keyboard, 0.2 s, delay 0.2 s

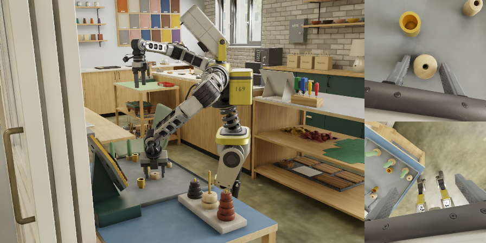R -230 235 1892, 0 100 0, 19 0 98, 110. L -133 573 1443, -3 91 42, 100 0 7, 58. Base. Camera 1417, -1 23 97, 100 3 0

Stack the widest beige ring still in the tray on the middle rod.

L> d2 r10 s4 x22
